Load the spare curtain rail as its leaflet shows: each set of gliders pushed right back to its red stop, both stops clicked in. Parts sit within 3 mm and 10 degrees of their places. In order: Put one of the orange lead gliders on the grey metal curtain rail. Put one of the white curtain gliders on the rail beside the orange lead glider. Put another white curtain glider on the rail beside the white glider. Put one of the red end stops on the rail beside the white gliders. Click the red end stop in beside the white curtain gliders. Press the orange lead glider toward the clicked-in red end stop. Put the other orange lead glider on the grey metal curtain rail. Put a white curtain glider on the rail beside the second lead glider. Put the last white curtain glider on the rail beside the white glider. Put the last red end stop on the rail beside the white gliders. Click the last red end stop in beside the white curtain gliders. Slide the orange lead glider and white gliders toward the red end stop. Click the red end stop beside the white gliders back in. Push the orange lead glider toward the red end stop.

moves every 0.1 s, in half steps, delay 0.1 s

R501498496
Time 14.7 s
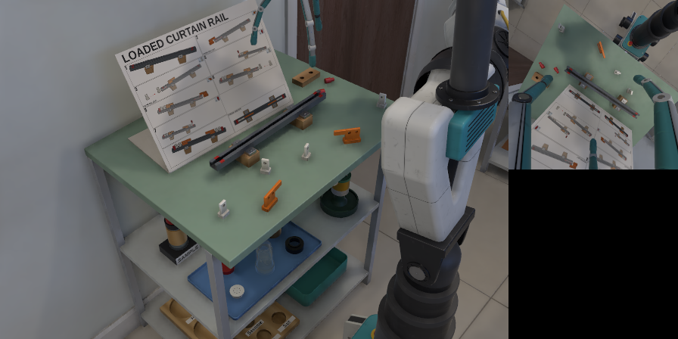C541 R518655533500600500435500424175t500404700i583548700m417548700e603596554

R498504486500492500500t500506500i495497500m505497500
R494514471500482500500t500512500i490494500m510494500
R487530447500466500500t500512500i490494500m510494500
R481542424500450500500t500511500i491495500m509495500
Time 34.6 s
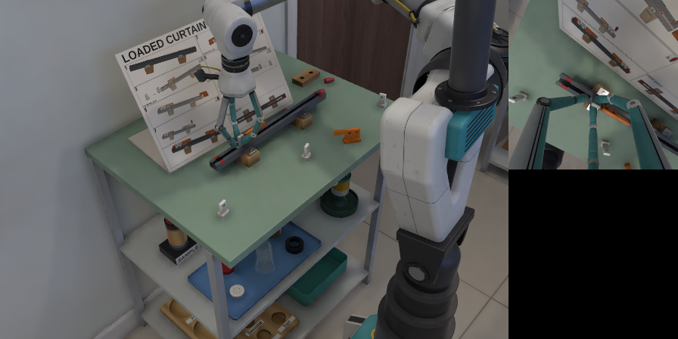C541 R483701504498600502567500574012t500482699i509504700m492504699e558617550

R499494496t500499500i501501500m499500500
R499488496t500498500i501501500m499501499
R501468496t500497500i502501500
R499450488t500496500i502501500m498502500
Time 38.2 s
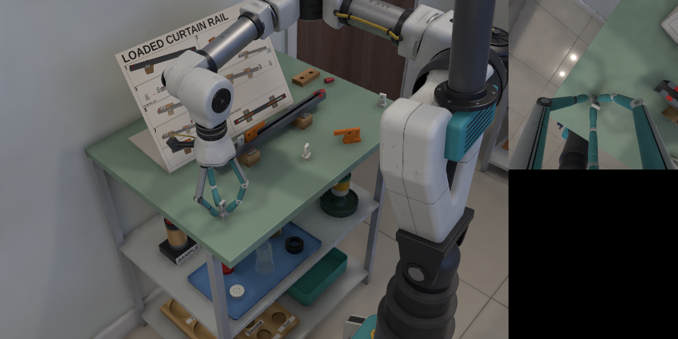C541 R473710457500600500561500579018t500482699i512507700m487507700e526621526

hold
hold
Ri498498499m503498500
Ri496498498m504498499
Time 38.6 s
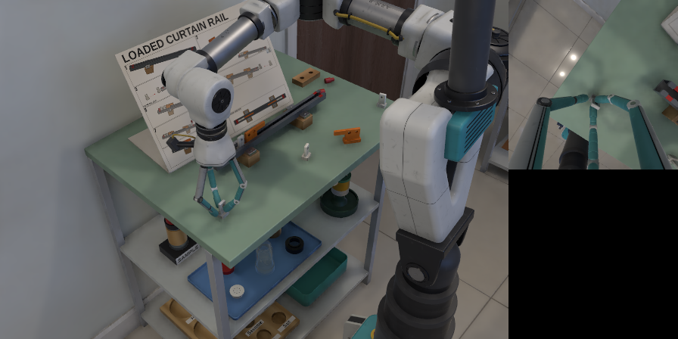C541 R473710457500600500561500579013t500482699i509505700m491505700e526621526

Ri495498498m505497499
Ri494498498m505498499
Ri493499498m506499498
Ri492500498m507500498
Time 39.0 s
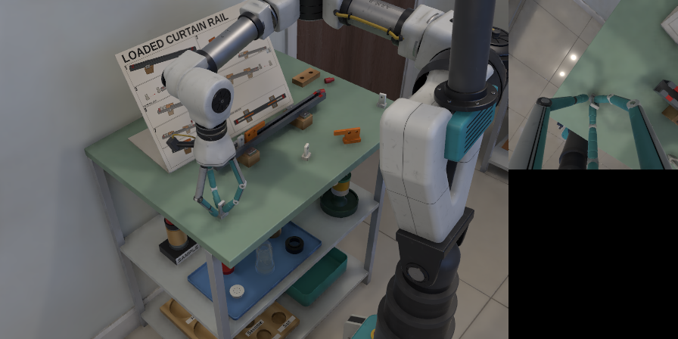C541 R473710457500600500561500579011t500482699i508503699m492503700e526621526

hold
hold
R494480510
R487464529500504500500
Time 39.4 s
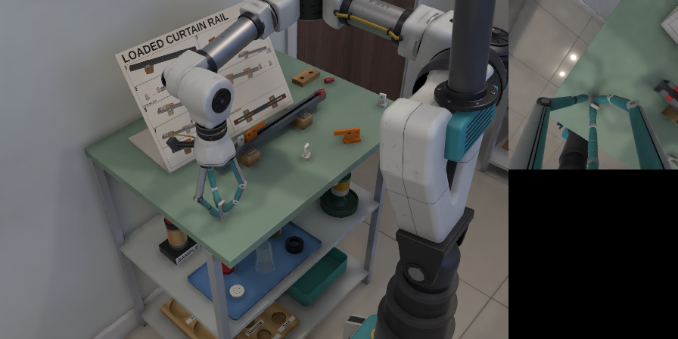C541 R473710457500600500561500579011t500482699i508504700m492504700e526621527

R470452562500510500500
R459456590500514500500
R450460610500518500500
R451466613500518500500
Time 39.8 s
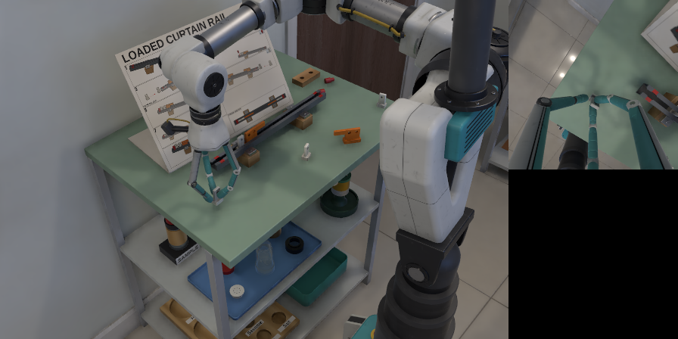C541 R468704467500600500565500576011t500482699i508504700m492504700e531619531

R469480596500514500500
R489494574
R502504543502504501500
hold
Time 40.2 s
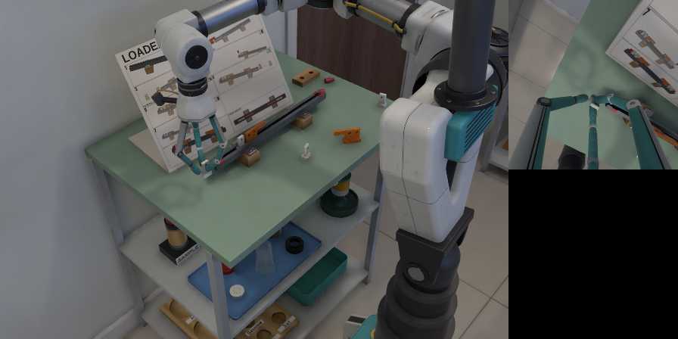C541 R463701483500600499570500571011t500482699i508504700m492504700e535619536

hold
hold
hold
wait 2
R504498501500490500500
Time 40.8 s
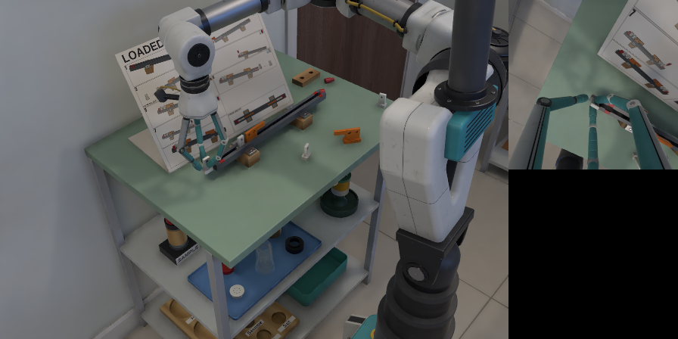C541 R464702485500600500571500571011t500482699i508504700m492504700e536619536

R509498504500482500500
R515500510500482500500
R521500515
R530500525
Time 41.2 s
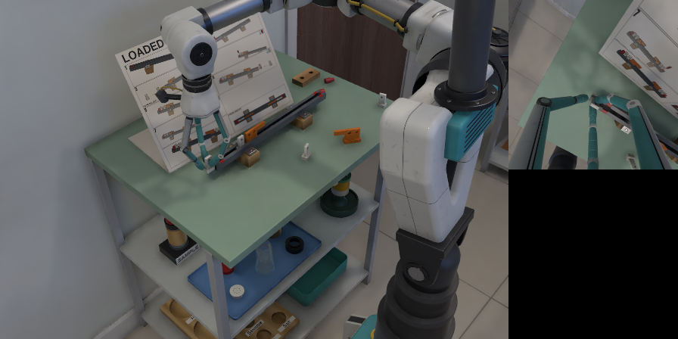C541 R466702486500600500565500576011t500482699i508504700m492504700e538619538

R539498537499498498500
R549498549e557498542
R557498555e564498544
R554498551e563496540
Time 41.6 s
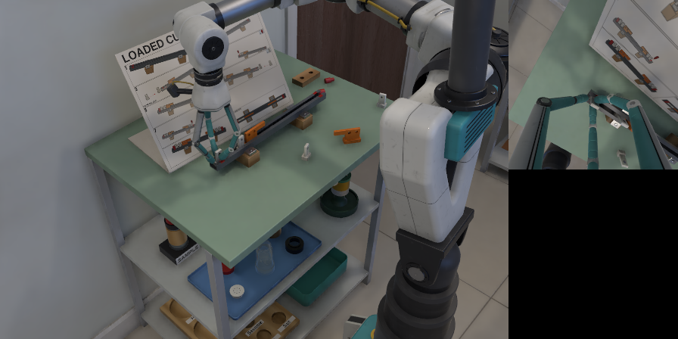C541 R473702493500600500564500577011t500482699i508504700m492504700e546619544

R547498543500500500500
R530498527
R516498512
hold
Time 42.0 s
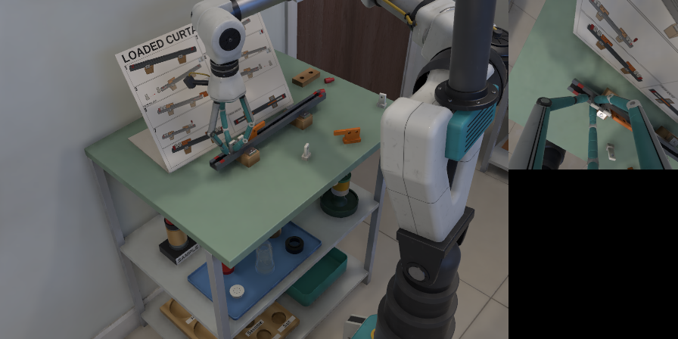C541 R479702499500600499564501577011t500482699i508504700m492504700e553618548

hold
hold
Ri499500500m500501500
R501496498i500500501m500500501
R501494498t500499500i501500500m499500500
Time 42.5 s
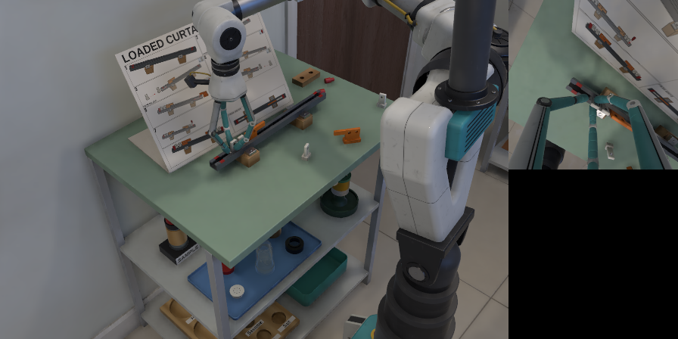C541 R479702499500600500564500577012t500482699i508504700m491504700e553618548

R501488498t500498500i501501499m499500499
R499468498t500497500i502501499m499501499
R502450501500504500500t500496500i502502500m498502500
R516448520502528501500t500494500i509505500m492506500
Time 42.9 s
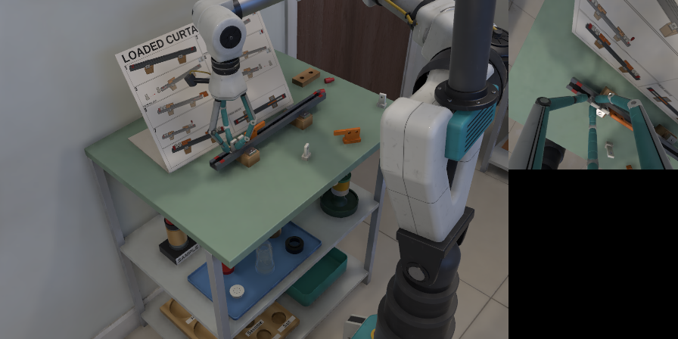C541 R479699499500600500564500577016t500480700i510505699m490505700e553617548

R537462542502554501500t500497500i508505500m491506500
R553480564502580501500t500501500
R560492574503592503500t500503500m497502500e584486533
R564496580505598503500
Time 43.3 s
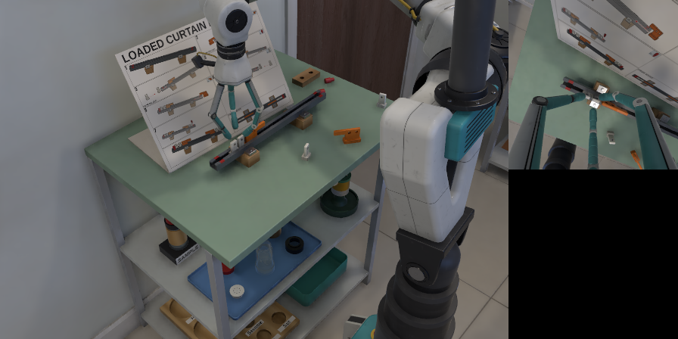C541 R484694507499600501584500555031t500477700i518510700m481511700e563614552

R566498579505600503500t500501500
R566498579503602503500
R566498579504602505500m501500500
R564498582504602505500
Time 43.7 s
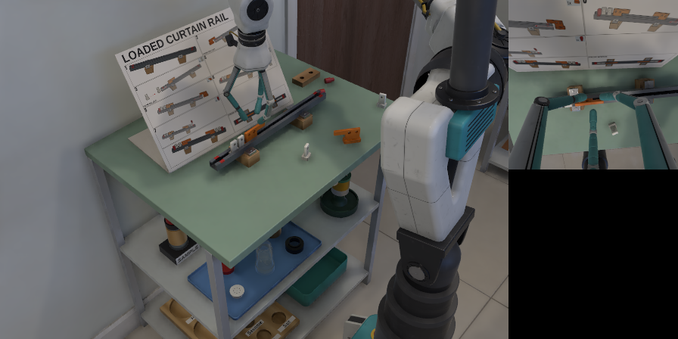C541 R495694520498600504600502501031t500478699i519510700m481511700e578613556

R566496581504600505500
R566496579504600505500e591502512
R566498579502600508500e591500508
R564498580502600508500e591506506
